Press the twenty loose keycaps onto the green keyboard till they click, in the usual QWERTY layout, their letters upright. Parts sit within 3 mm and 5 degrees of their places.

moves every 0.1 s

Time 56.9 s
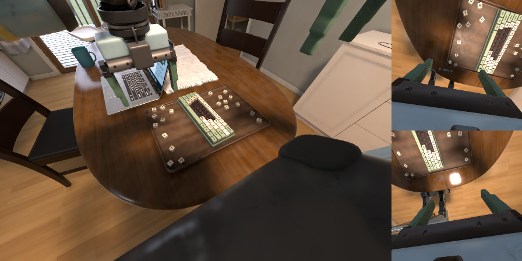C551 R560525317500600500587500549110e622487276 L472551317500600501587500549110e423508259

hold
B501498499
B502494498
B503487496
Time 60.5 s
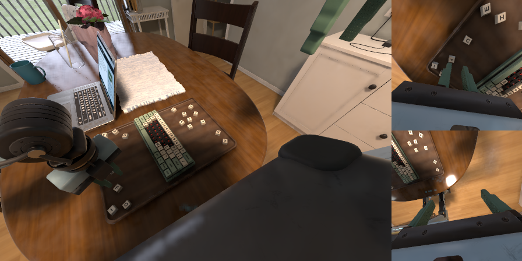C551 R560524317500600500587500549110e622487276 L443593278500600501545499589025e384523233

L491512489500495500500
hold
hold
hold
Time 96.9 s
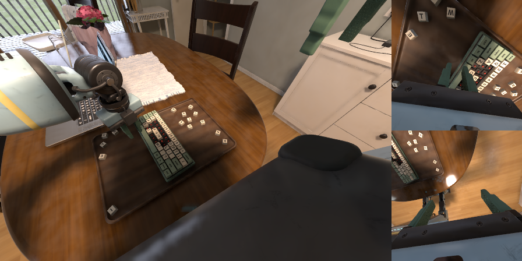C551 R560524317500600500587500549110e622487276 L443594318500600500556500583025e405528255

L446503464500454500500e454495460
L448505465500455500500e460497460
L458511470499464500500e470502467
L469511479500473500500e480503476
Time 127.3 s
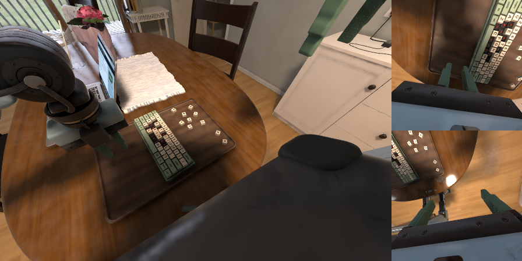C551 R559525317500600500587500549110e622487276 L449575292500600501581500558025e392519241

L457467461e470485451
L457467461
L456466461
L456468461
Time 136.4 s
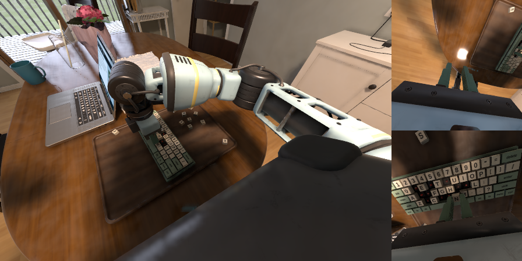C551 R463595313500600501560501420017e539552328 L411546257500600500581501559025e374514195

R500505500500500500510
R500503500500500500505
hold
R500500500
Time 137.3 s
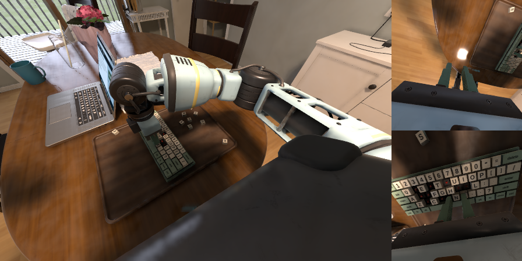C551 R464595313500600501560501420022e539552328 L411546257500600500581501559025e374514195

hold
hold
R500500500500500500485
hold
hold
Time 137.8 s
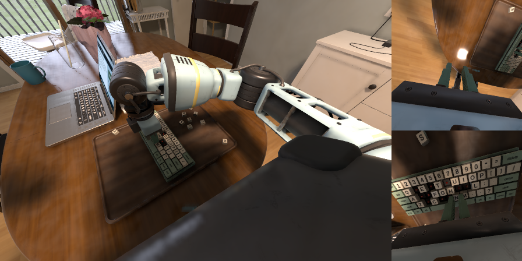C551 R464595313500600501560501420004e539552328 L411546257500600500581501559025e374514195

hold
R500502500
R500505500
R500509500
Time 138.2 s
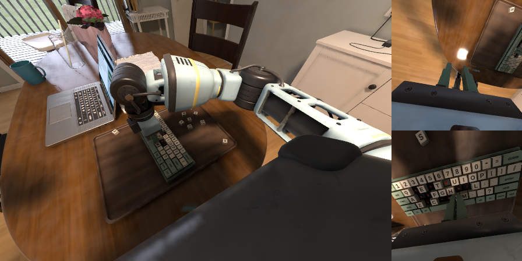C551 R464596313500600501560501420004e539553328 L411546257500600500581501559025e374514195

R500511500
R501512500
R500512500
hold
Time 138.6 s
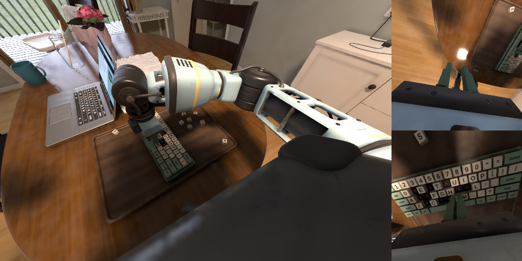C551 R464596313499600501560501420004e539553328 L411546257499600500581501559025e373514195

hold
R500501500500500500522
R503492502
R515488511500501500500
R530490522500502500500
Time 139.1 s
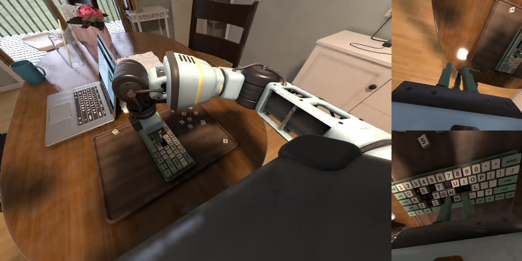C551 R467594315500600501559501419026e542552329 L411546257500600500581500559025e374514195

R548499534500504500500e552495510
R558505542500506500500e562498507
R553510538500506500500
R540512528500505500500
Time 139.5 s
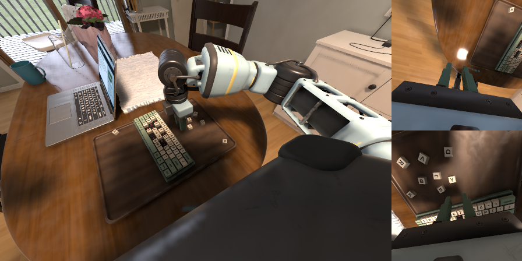C551 R485595329499600501554501416026e565552331 L411546257500600500581500559025e373514195

R522508515
hold
R500500501
hold
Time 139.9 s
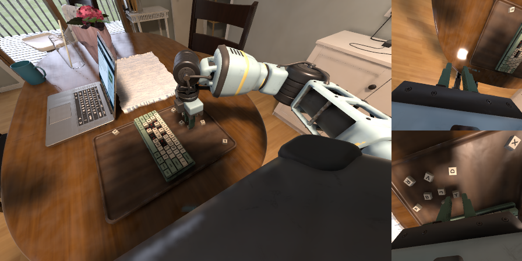C551 R493597334499600501551501414026e571553331 L411546257500600500581500559025e374514195

R500502500
R500507500
R500513500
R500514501
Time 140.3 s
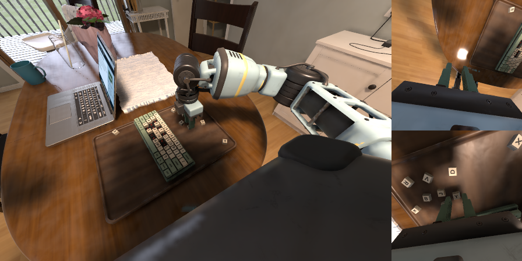C551 R493599334499600501551501414026e571554331 L411546257500600500581501559025e373514195

R500511500
R500506500
hold
hold
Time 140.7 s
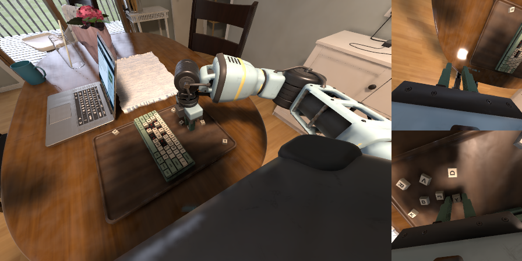C551 R493603334499600501551501414026e571555330 L411546257500600500581501559025e373514195

R500500500500500500487
hold
hold
hold
hold
R500500500500500500493
R500500500500500500504
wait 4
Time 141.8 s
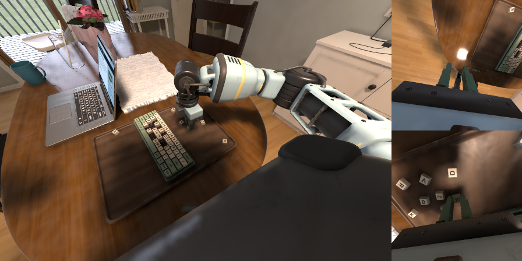C551 R493603334499600501551501414017e571555330 L411546257500600500581501559025e373514195

R500489500
R496477498499499500500
R476473488500497500500
R455477476500494500500
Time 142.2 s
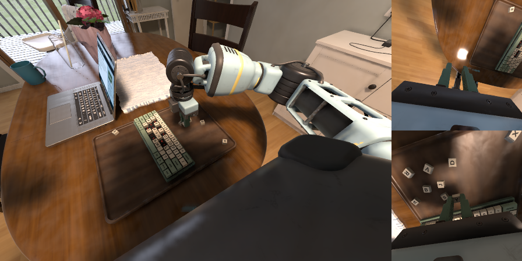C551 R489596332499600500553501415017e566552331 L411546257499600500581501559025e373514195

R445490470500493499500
R448501472500494500500 L499500500500500499500
R468505482 L500500500
hold
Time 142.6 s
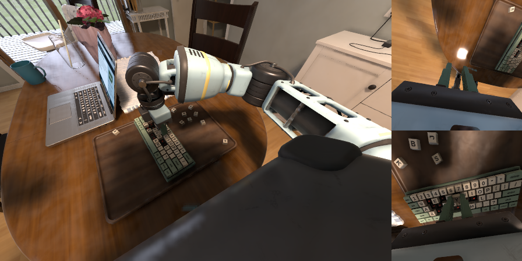C551 R470594321500600501559500420017e546551330 L411546257500600500581500559025e374514195

hold
hold
R500503500
R500506500
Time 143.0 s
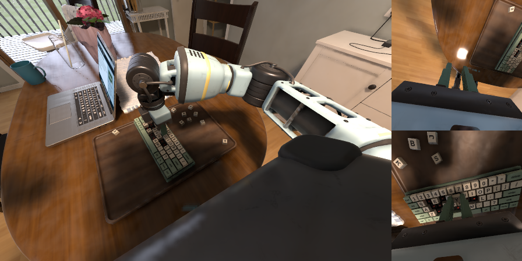C551 R469595321499600501559501419017e546552330 L411546257500600500581500559025e373514195

R500507500
R500505500500500500510
R500503500500500500505
hold
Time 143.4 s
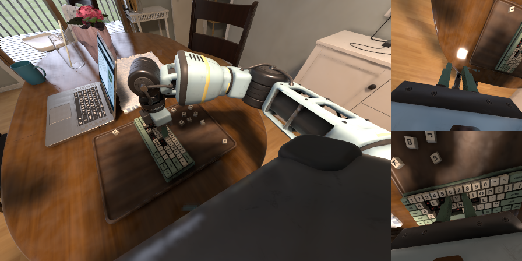C551 R469596321499600501559501419022e546553329 L411546257500600500581500559025e373514195

hold
hold
R500498500
R500496500
R500496500
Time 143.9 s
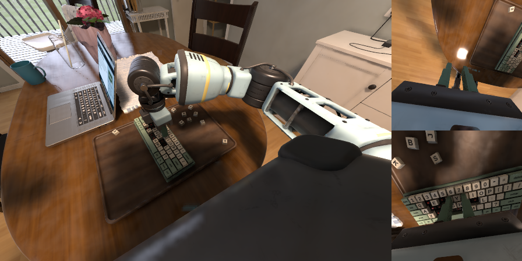C551 R469596322499600501559501419022e546553330 L411546257500600500581500559025e373514195

hold
hold
hold
R500500500500500500485
hold
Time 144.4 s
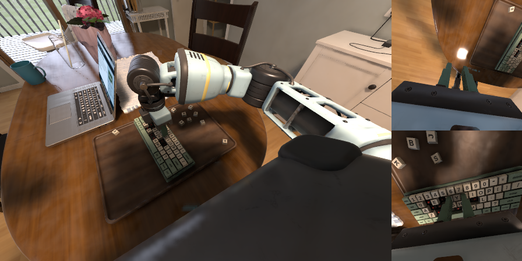C551 R469595321499600501559501419020e546552330 L411546257500600500581500559025e373514195

hold
hold
R500502500
R500505500
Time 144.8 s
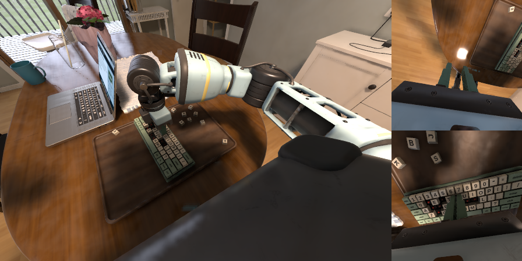C551 R469595321499600501559501419004e546552330 L411546257500600500581500559025e373514195

R500509500
R500511500
R500513500
hold
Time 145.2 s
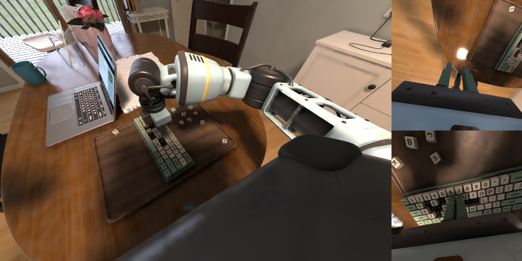C551 R469597322499600501559502419004e546553330 L411546257500600500581500559025e373514195

hold
R500501500499500499522
R503492503499499499500
R515488517500493500500
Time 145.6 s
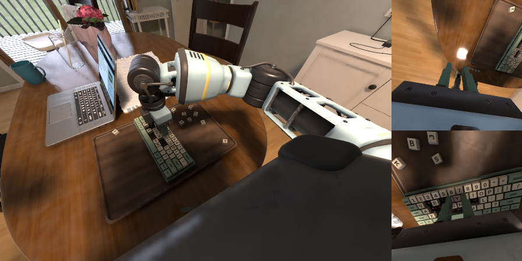C552 R470594322500600500561500421026e547552329 L411546257500600500581500559025e374514195

R528492533500487501500
R535505542500485500500
R533514540500486500500
R521512525500492500500
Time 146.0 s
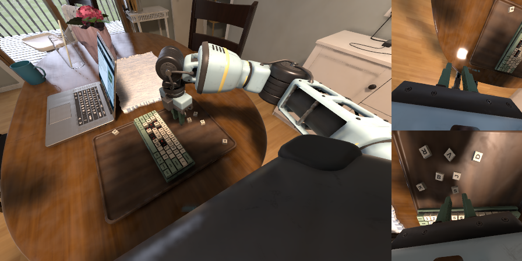C551 R482596337500600500574500433026e559552331 L411546257500600500581500559025e373514195

hold
hold
hold
hold
hold
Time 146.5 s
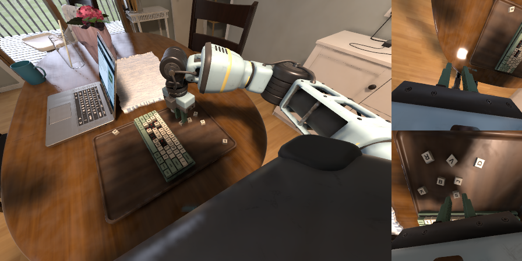C551 R484597340500600500576500435026e561552331 L411546257500600500581500559025e373514195

R500507500
R500513500501499500500
R500515500
R500511500
